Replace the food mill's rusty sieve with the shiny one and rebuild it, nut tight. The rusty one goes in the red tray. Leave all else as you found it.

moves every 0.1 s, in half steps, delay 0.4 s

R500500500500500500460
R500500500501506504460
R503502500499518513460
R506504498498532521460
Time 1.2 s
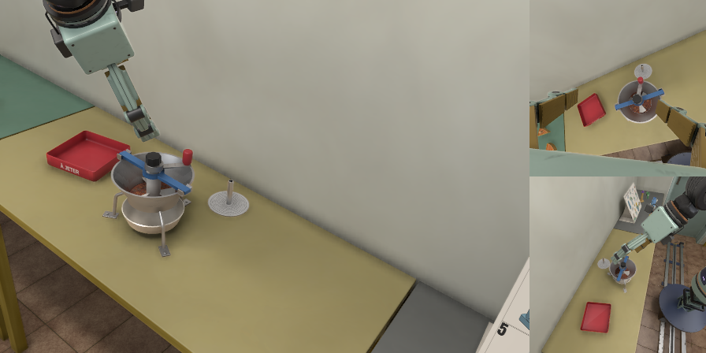C534 R452607460520583552546539420176e425423385

R509506499498546531460
R510508497499556536460
R513508498497562537460
R512508496494564536460
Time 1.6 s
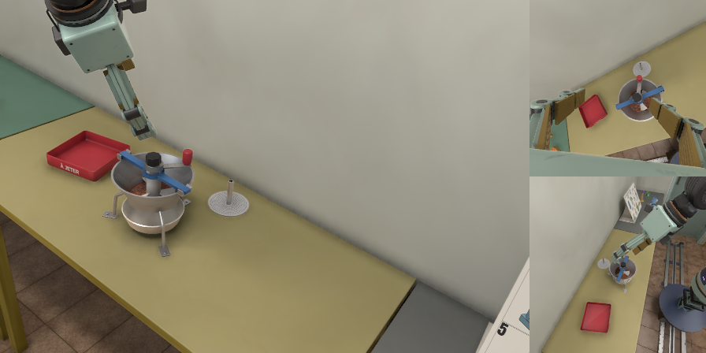C534 R453607460519585549532542415137e425423384

R513506498493566535460
R510508497494558529469
R507506500495546521500
R506504498497536517500
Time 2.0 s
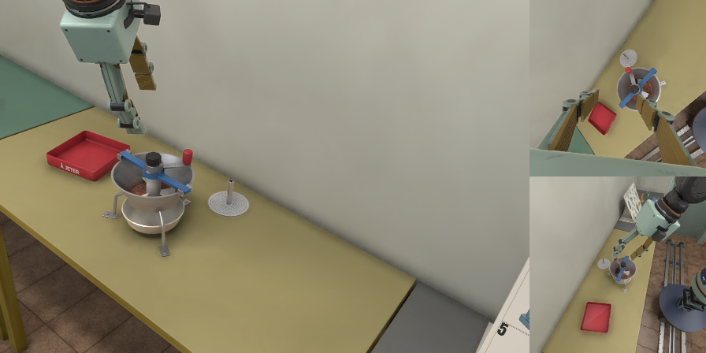C534 R455609460515590540483542411080e427423384

R508504497496534515500
R509506499494542516500
R509508499491552519500
R510508497490562520500
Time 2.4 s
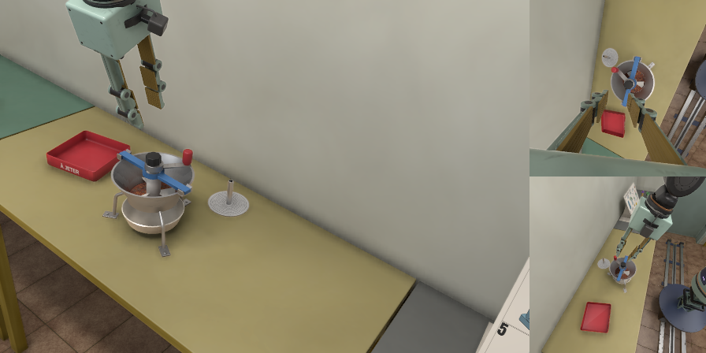C534 R457610459512594531446533423049e428424385

R510510497488566521500
R510510497487568519500
R509510499486570518500
R508512497485568516500
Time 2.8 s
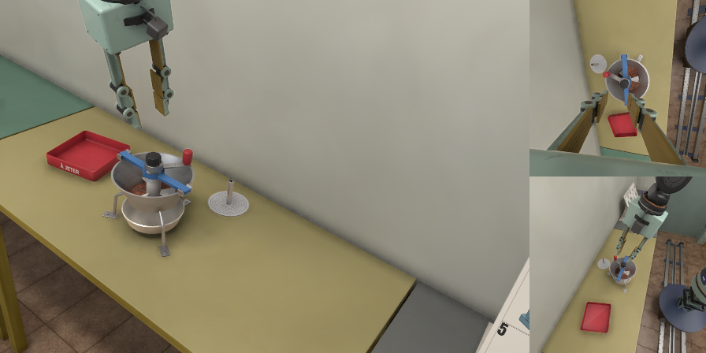C534 R459611459509597523418520446049e430426387

R506512498485566513500
R503512500485558511500
R500510500487542507500
R501506502492526503500
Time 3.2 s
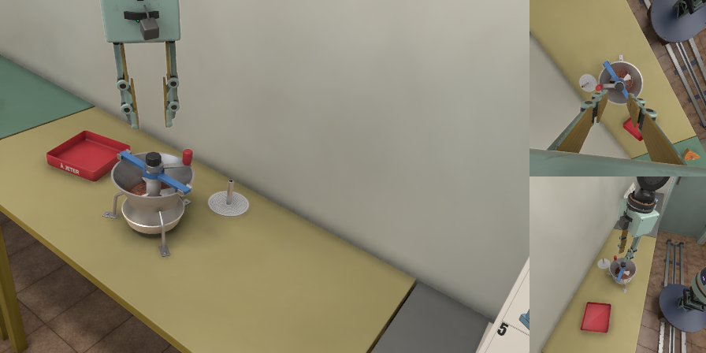C534 R461613458504599510401505491049e433429392

R500502500
hold
hold
R502518499500500500500
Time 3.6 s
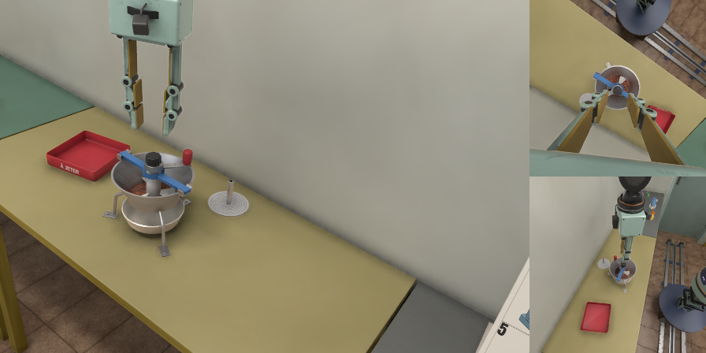C534 R461615459500600500403500523049e436433397

R502538499
R503552500
R500548500
R499542498
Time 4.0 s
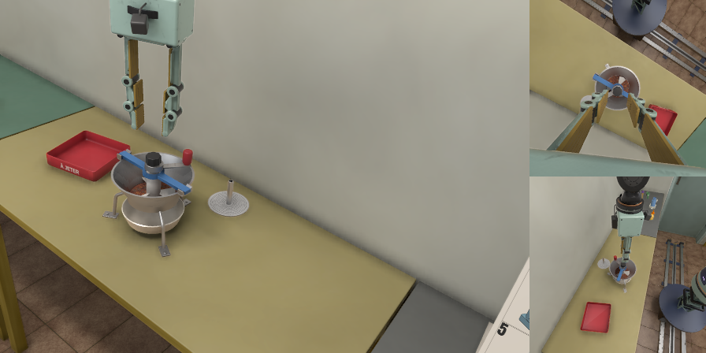C534 R461616458500600500403500524049e436434398

R500534500
R500518500
R500506500
hold
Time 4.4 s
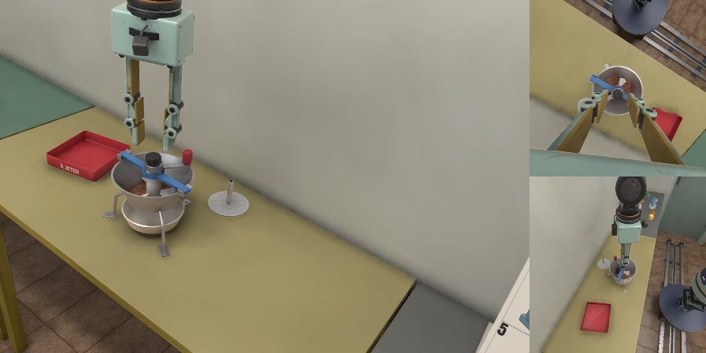C534 R461626458499600500403500524049e439439405

hold
R500508500
R500514500
R501518502
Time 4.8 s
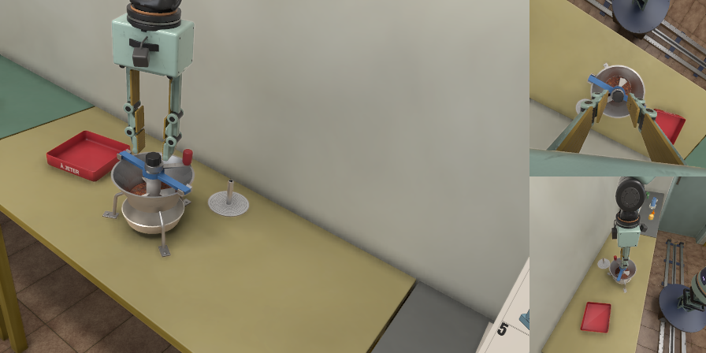C534 R461629458500600500403500524049e440441406

R501514502
R500508500
R500504500
hold
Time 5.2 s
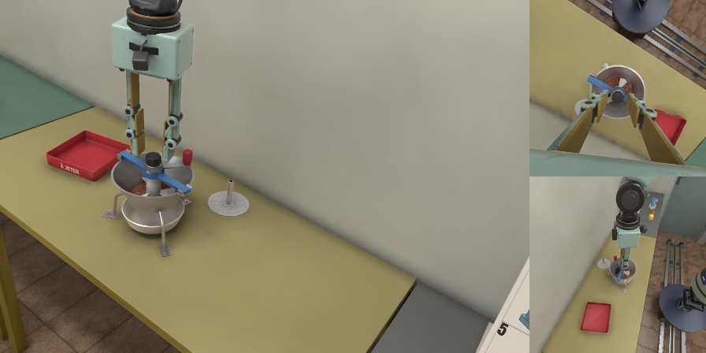C534 R461631458500600500403500524049e440442408

R500500500500500497460
R500500500499500498460
R498500501500500500460
R500502500500500500460
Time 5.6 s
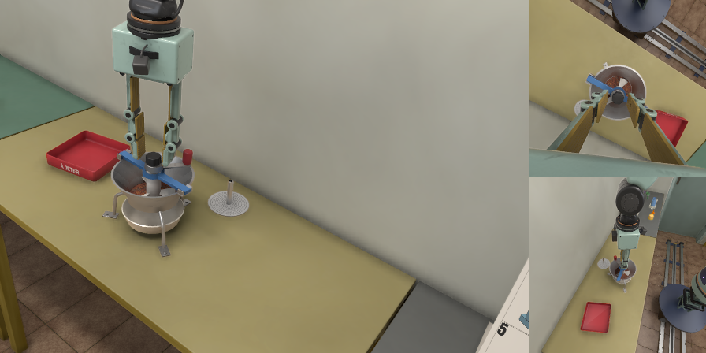C534 R461632459500600500403500524049e441443409

R499500498500500500470
hold
R502500499500494500500
R500500497500466500500
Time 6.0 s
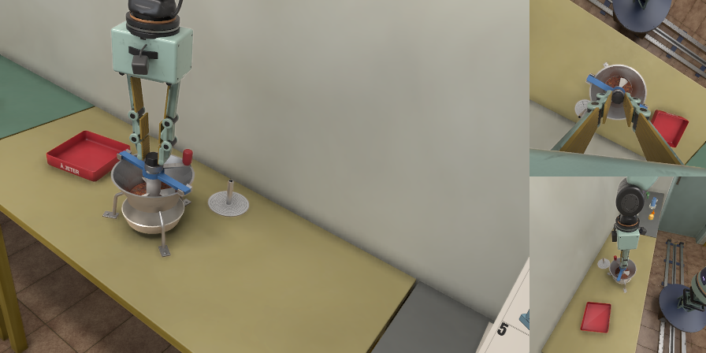C534 R461632459500600500403500524027e440443409

R502500499500434500500
R500500497500416500500
R502500499500414500500
R502500499500416500500
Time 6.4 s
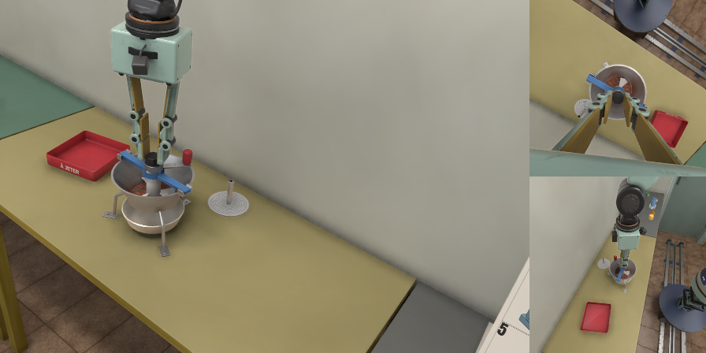C534 R461632459500600500401500516027e440443409

R502500499500416500500
R502500499500416500500
R502500499500416500500
R502500499500416500500
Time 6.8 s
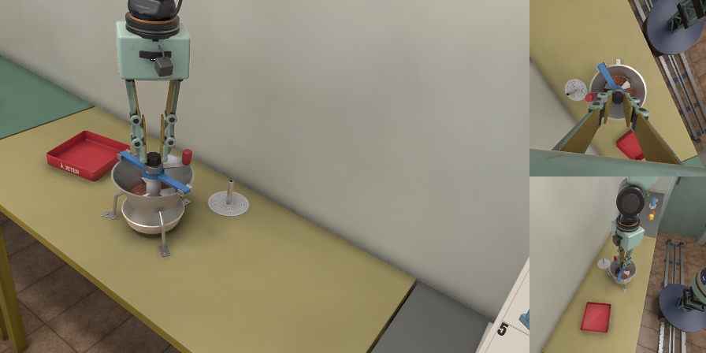C534 R461632459500600500409500458027e440443409

R502500499500416500500
R502500499500414500500
R502500499500412500500
R502500499500412500500
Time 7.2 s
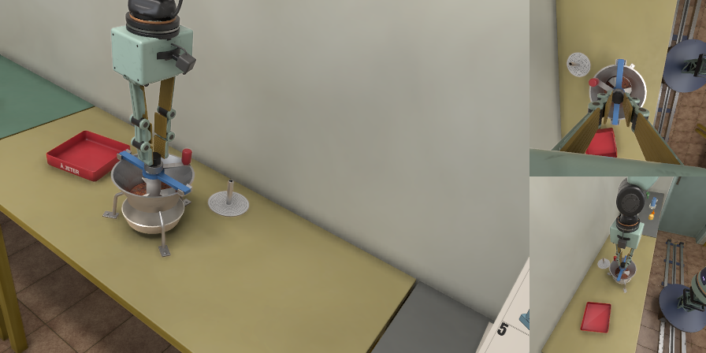C534 R461632459500600500449500414027e440443409

R502500499500414500500
R502500499500414500500
R502500499500412500500
R502500499500412500500
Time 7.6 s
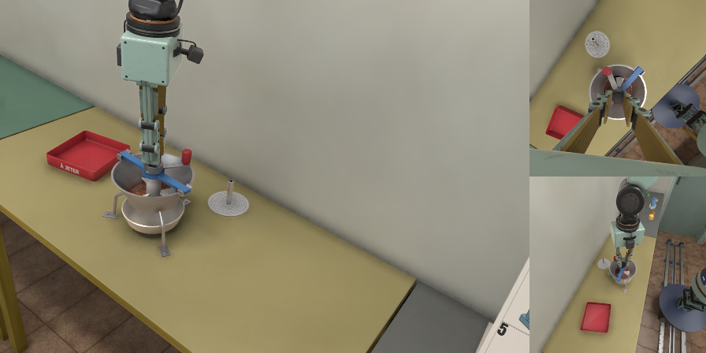C534 R461632459500600501509501400027e441443409

R500500497500420500500
R500500497500452500500
R500500497500482500500
hold
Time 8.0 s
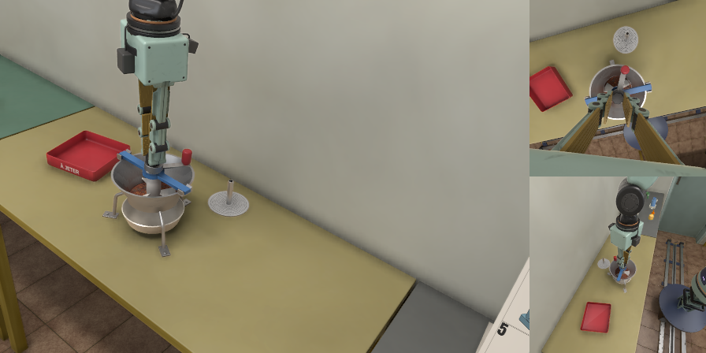C534 R461632459499600500565501424027e441443409

hold
R500500497500500500513
hold
hold
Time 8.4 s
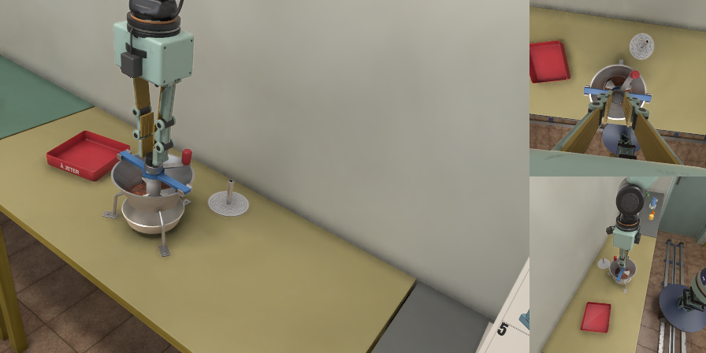C534 R461632459500600500580501440027e441443409

R500498500
R498498501500508500500
R498498501500538500500
R499500498500568500500
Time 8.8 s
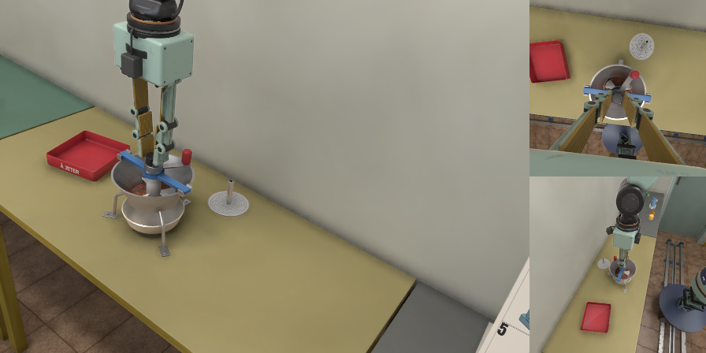C534 R462632458500600500580500440039e441443409

R500500500500584500500
R500500500500586500500
R500500500500586500500
R500500500500588500500
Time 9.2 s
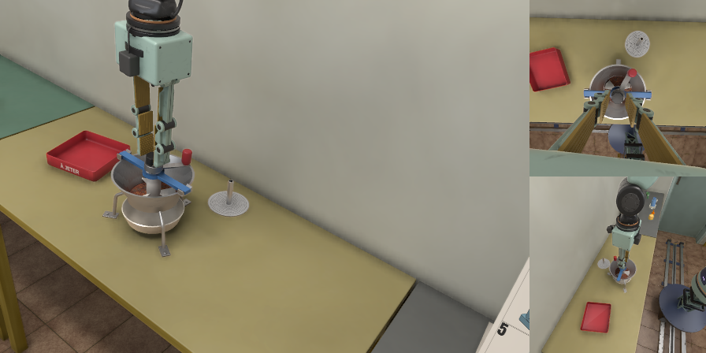C534 R461632458500600500563500422040e440442408

R500500500500586500500
R500500500500584500500
R500500500500582500500
R500500500500582500500
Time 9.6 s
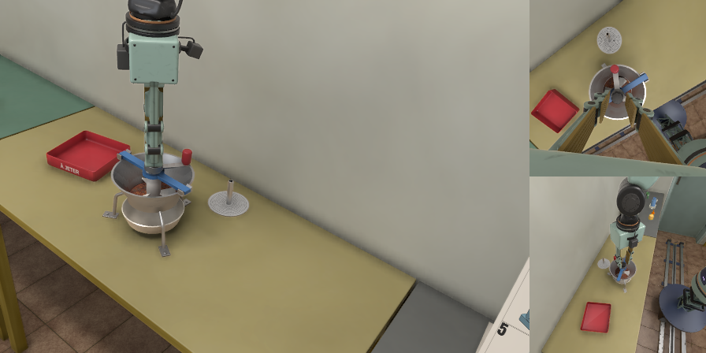C534 R461632458500600500505500400040e440442408

R500500500500582500500
R500500500500582500500
R500500500500582500500
R500500500500582500500
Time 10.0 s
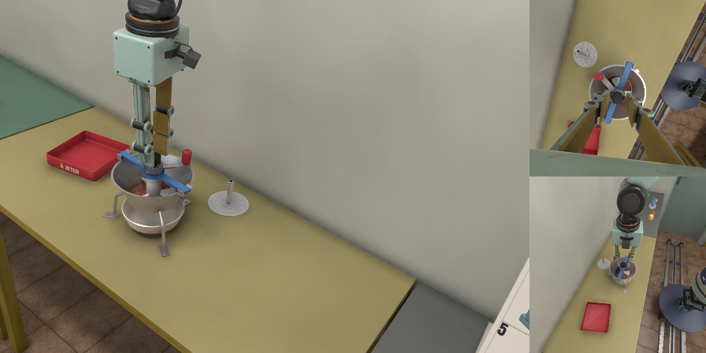C534 R461632458500600500447501415040e440442409

R500500500500582500500
R500500500500582500500
R500500500500582500500
R500500500500584500500
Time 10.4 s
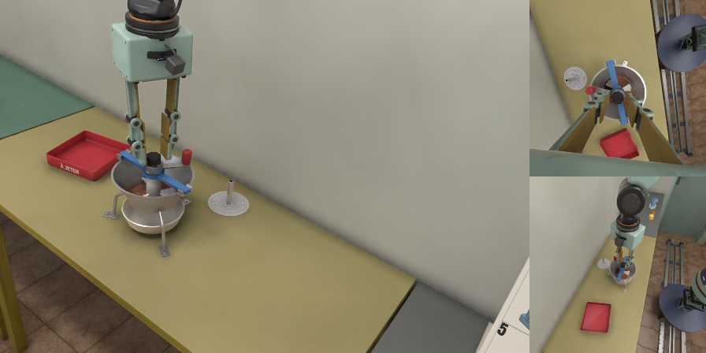C534 R461632458501600500409501459040e440442409

R500500500500584500500
R500500500500584500500
R500500500501586502500
R500500500500586500500
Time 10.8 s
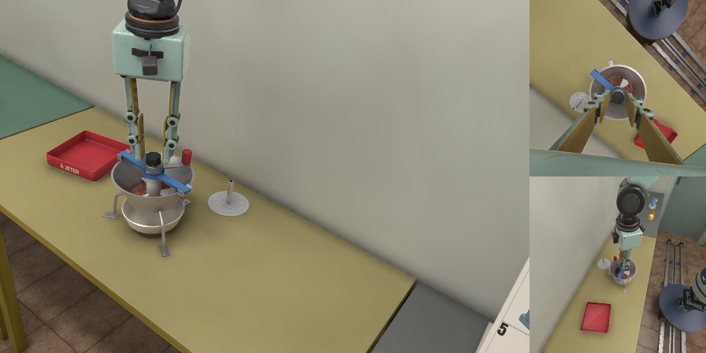C534 R461632458501600500402501518040e440443409

R500500500500586500500
R498500501500586500500
R500500500500586500500
R500500500500586500500
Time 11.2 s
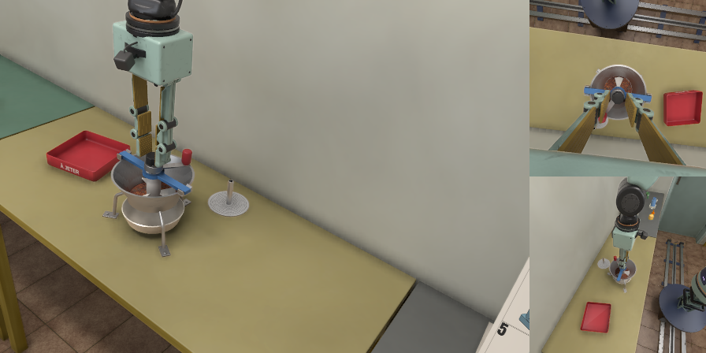C534 R461632458500600500430500572040e440443409

R500500500500586500500
R500500500500586500500
R500500500500586500500
R500500500500586500500
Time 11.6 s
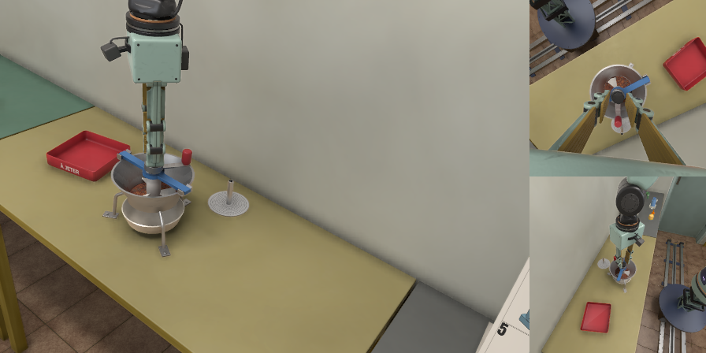C534 R461632459500600500486500599040e440443409

R500500500500586500500
R500500500500586500500
R500500500500586500500
R500500500500586500500
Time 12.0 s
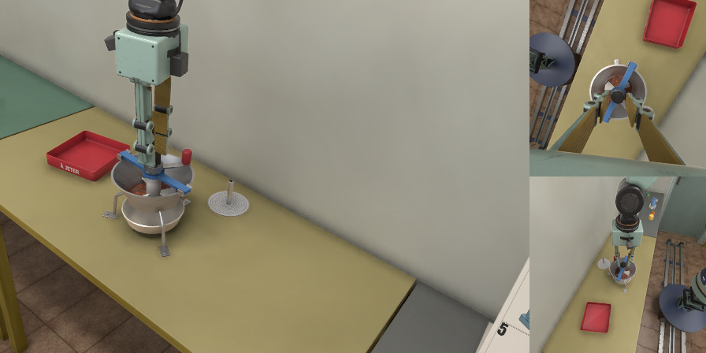C534 R461632458500600500546500589040e440443409

R500500500500586500500
R500500500500570500500
R500500500500538500500
hold
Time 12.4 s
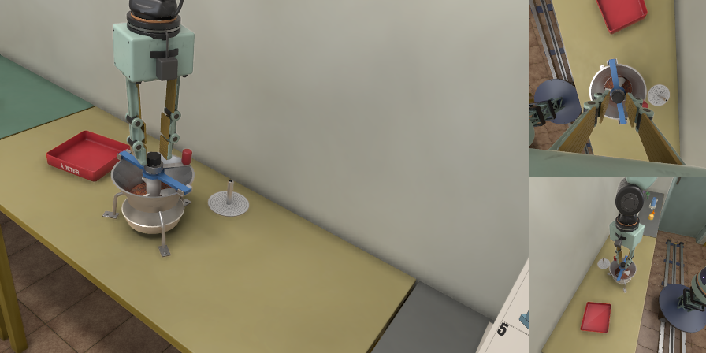C534 R461632458500600500589501545040e441443409

hold
R500500500500498500460
hold
hold
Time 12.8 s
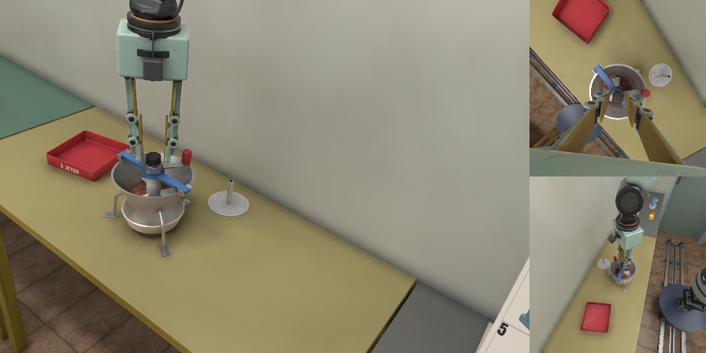C534 R461632459499600500599501514040e441443409

hold
hold
hold
R500500500500484500500
R500500500500452500500
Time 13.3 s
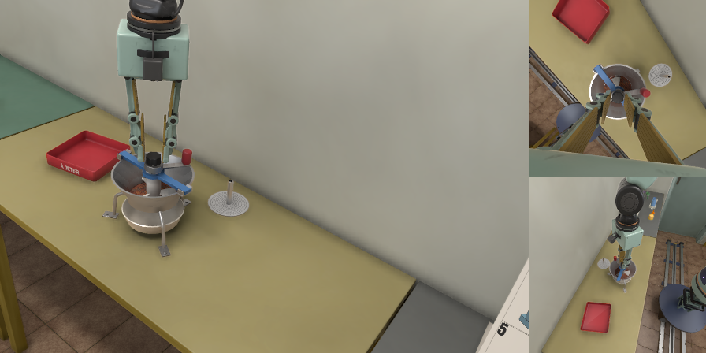C534 R461632459499600500599501514027e441443409

R500500500500426500500
R500500500500416500500
R500500500500414500500
R500500500500414500500
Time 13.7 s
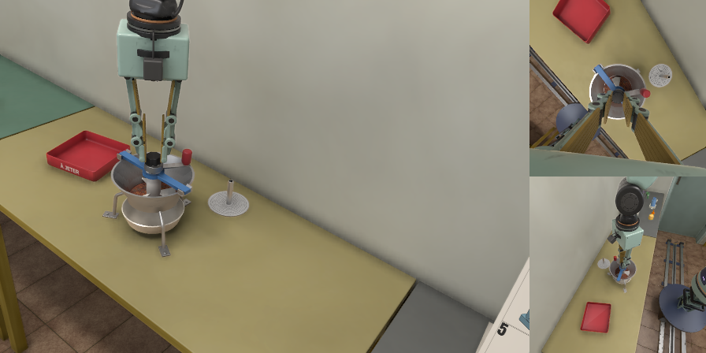C534 R461632459500600500597501522027e441443409

R500500500500414500500
R499500498500414500500
R499500498500414500500
R499500498500412500500
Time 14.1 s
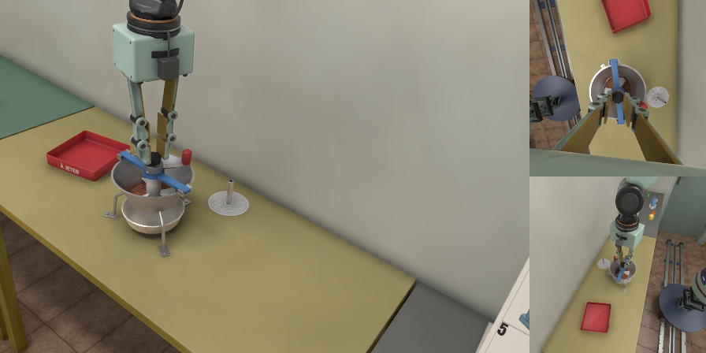C534 R461632459500600500567500574027e440443409

R499500498500414500500
R499500498500414500500
R499500498500414500500
R499500498500414500500
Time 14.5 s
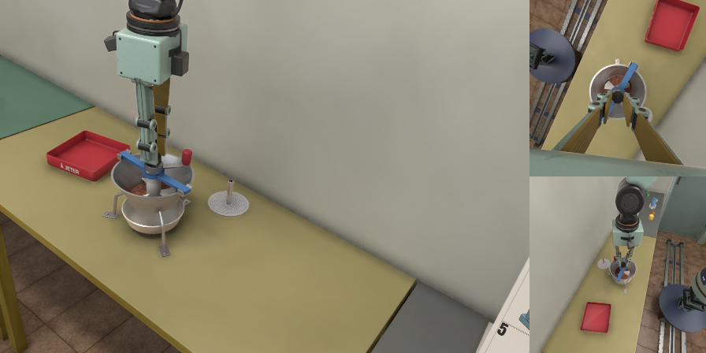C534 R461632459500600500512500599027e440443409

R499500498500414500500
R500500497500412500500
R500500497500412500500
R500500497500414500500
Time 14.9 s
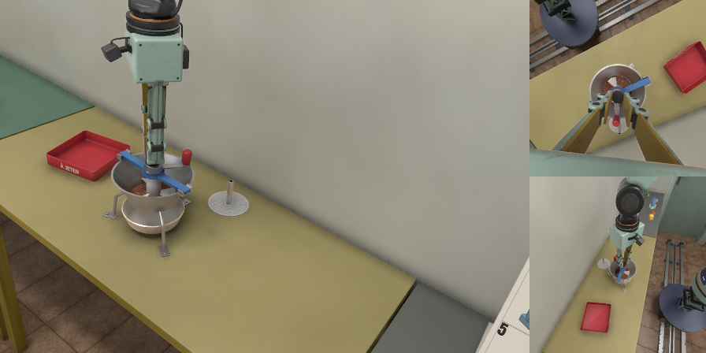C534 R461632459500600500451500587027e440443409

R500500497500416500500
R500500497500416500500
R500500497500418500500
R500500497500418500500
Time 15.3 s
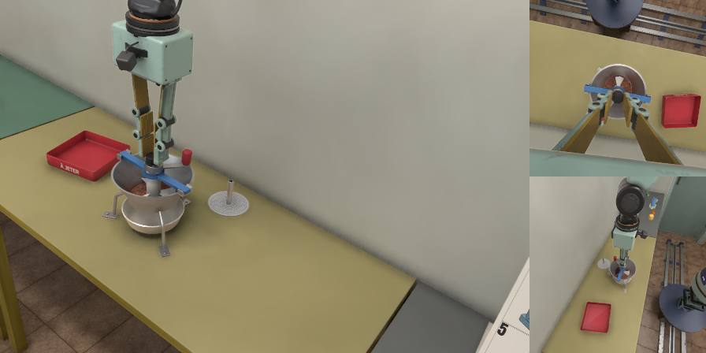C534 R461632459500600500409500542027e440442409

R500500497500418500500
R500500497500416500500
R500500497500418500500
R500500497500418500500
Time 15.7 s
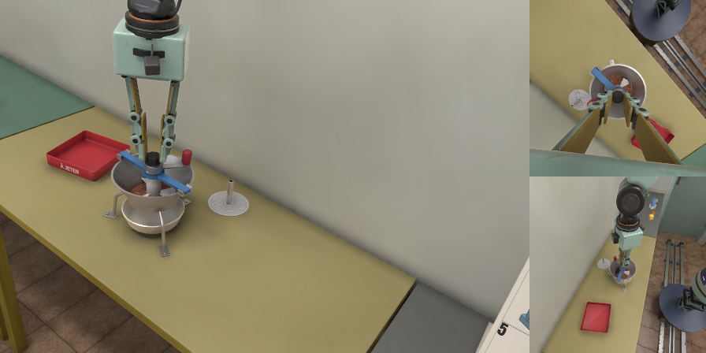C534 R461632459500600500401500483027e440442408

R502500496498418501500
R503500498500418500500
R503500498500418500500
R502500499499416498500
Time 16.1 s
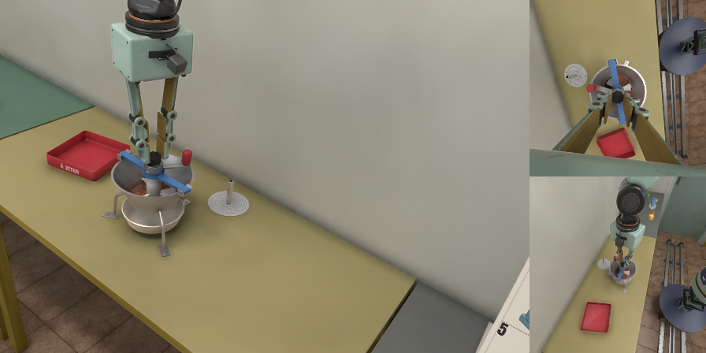C534 R461632459500600501428501431027e440442408

R502500499499414498500
R502500499500414500500
R502500499500414500500
R502500499499414498500
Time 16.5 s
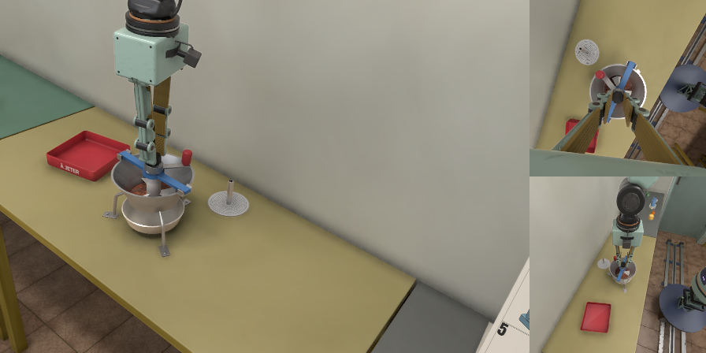C534 R461632459500600501479500402027e440442408

R502500499500414500500
R502500499500414500500
R502500499499438498500
R502500499499472498500
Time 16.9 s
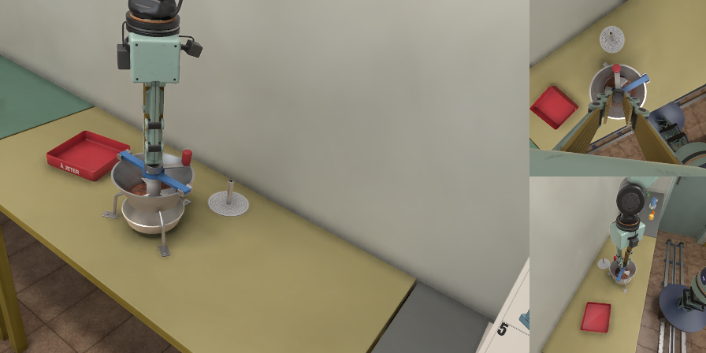C534 R461632459499600500540500409027e440442408

hold
hold
R502500499500500500513
hold
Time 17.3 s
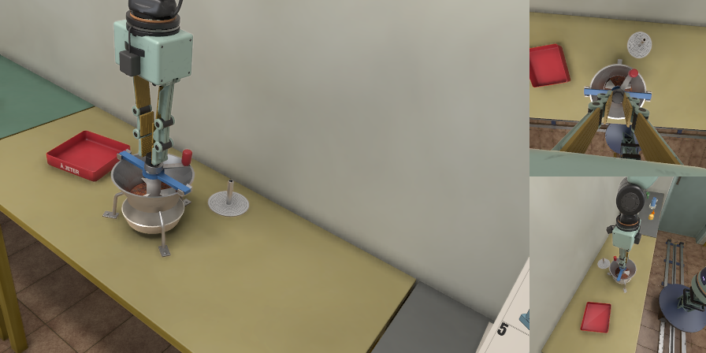C534 R461632459499600500580501440027e441442408

hold
hold
R500498500500512500500
R500500500500542500500
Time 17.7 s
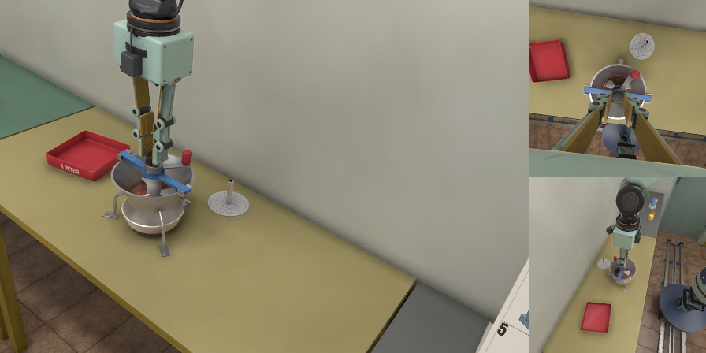C534 R461632459499600500580501440028e441442408

R500500500500572500500
R498500501500584500500
R500500500500586500500
R500500500499586498500
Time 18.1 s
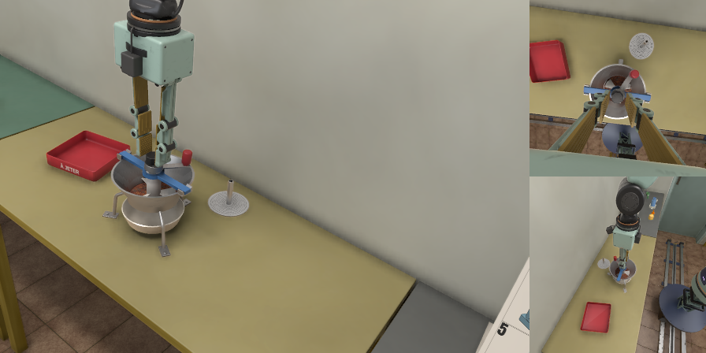C534 R461632458499600500576501435040e441442408

R501500502500588500500
R498500501500586500500
R500500500500584500500
R500500500500582500500
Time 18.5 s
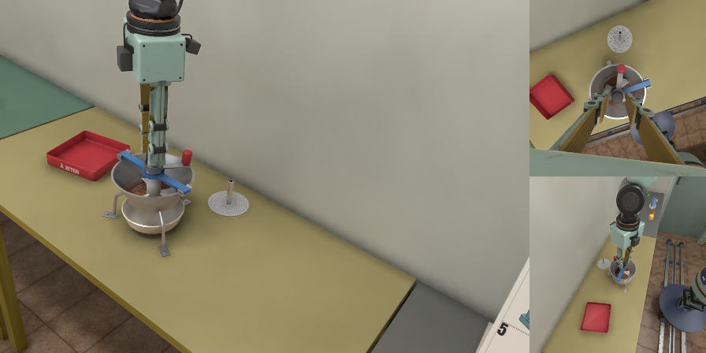C534 R461632458500600500527501404040e440442408

R500500500500582500500
R500500500500582500500
R500500500500582500500
R500500500500582500500
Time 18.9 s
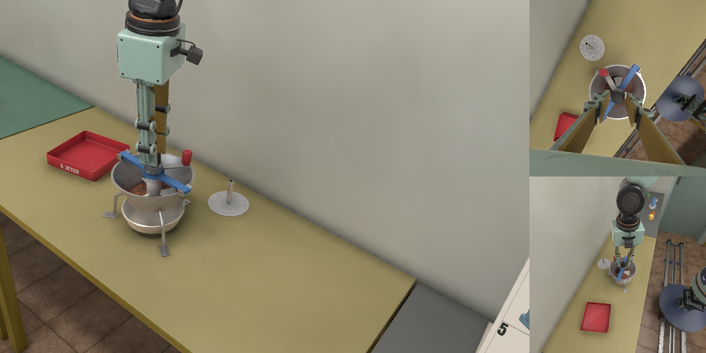C534 R461632459500600500466500406040e440442408

R500500500500584500500
R500500500500584500500
R500500500500582500500
R500500500500582500500
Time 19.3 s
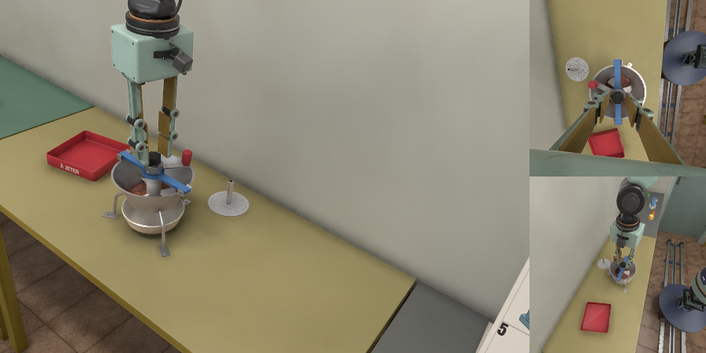C534 R461632458500600500419500441040e440442408

R500500500500582500500
R500500500500584500500
R500500500500584500500
R500500500500586500500
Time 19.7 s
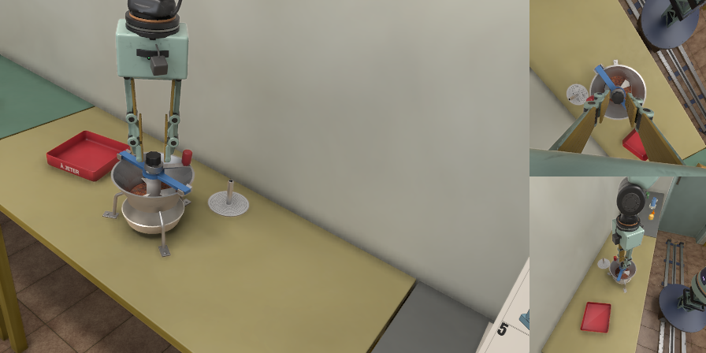C534 R461632458500600500400500497040e440442408

R500500500500586500500
R500500500500586500500
R500500500500586500500
R500500500500586500500
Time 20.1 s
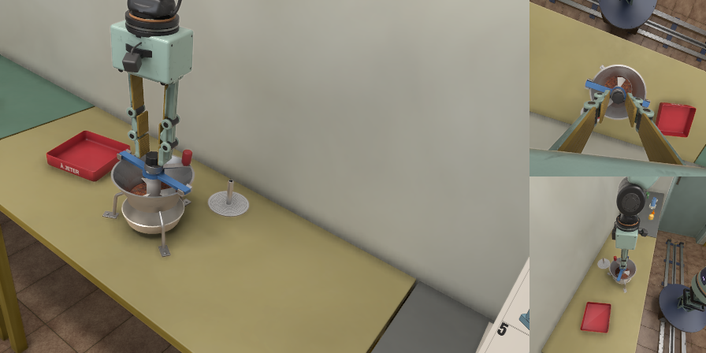C534 R461632459501600500416501555040e440442408

R500500500500586500500
R500500500500586500500
R500500500500586500500
R500500500500586500500
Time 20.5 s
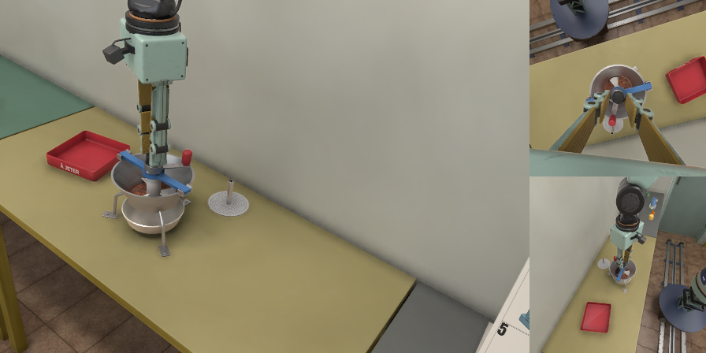C534 R461632458500600500465501594040e440442409

R500500500500586500500
R500500500500586500500
R500500500502586499500
R500500500502586499500
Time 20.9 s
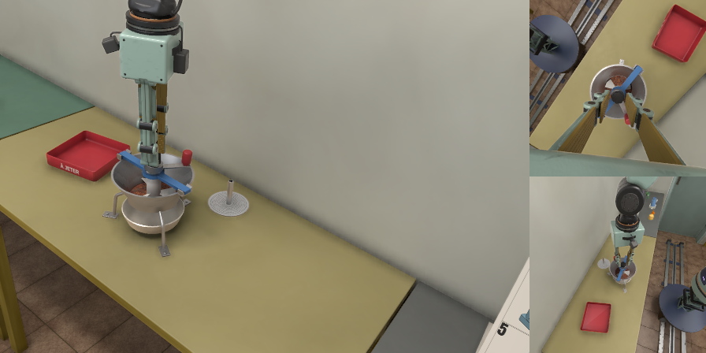C534 R461632459500600499526501597040e440442409

R500500500500586500500
R500500500500586500500
R500500500500568500500
R499500498500534500500
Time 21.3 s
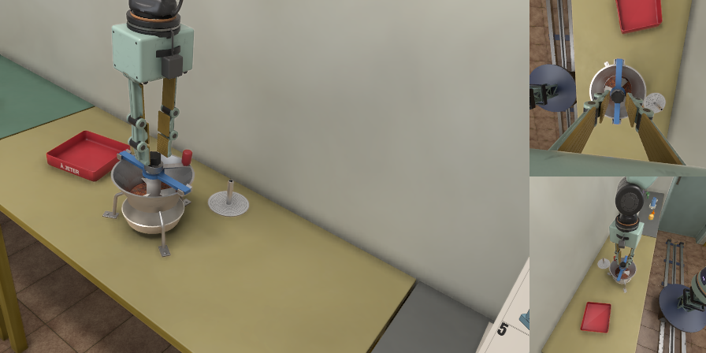C534 R461632459500600500578500563040e440442408

R500500500
hold
R500500500500498500460
hold
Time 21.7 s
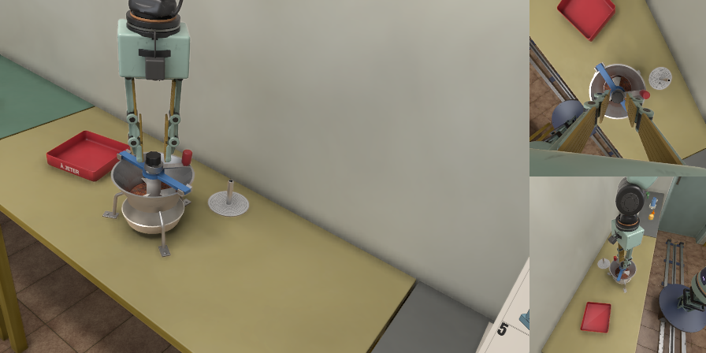C534 R461632458500600500599500515040e440442408

hold
hold
hold
hold
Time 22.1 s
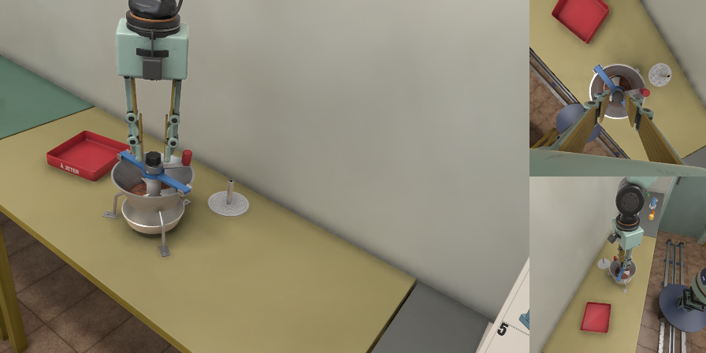C534 R461632458500600500599500514040e440442408

R500500500500482500500
R500500500500450500500
R500498500500424500500
R500498500500414500500
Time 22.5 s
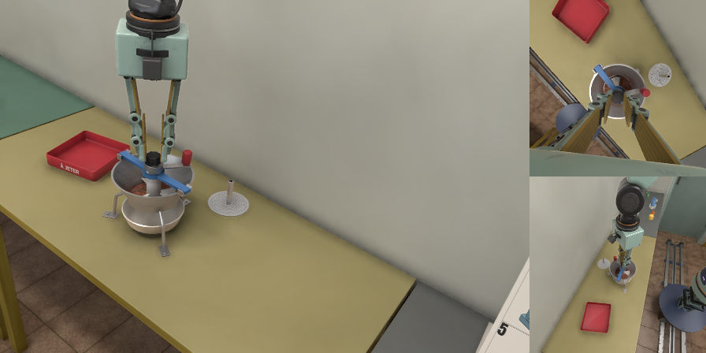C534 R461632458500600500599500514027e440442409

R500498500500414500500
R500498500500414500500
R500498500500414500500
R500498500500414500500
